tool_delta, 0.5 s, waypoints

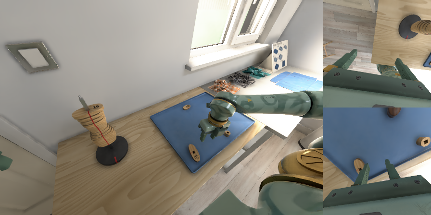R 219 449 286, 1 100 0, 97 -1 24, 45. L -364 221 56, 0 100 0, 88 0 47, 110. Base. Head -28 42. Camera 519, 0 67 74, 100 0 0

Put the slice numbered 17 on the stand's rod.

R499506507500500501500 L500500500500500500500 B500500500
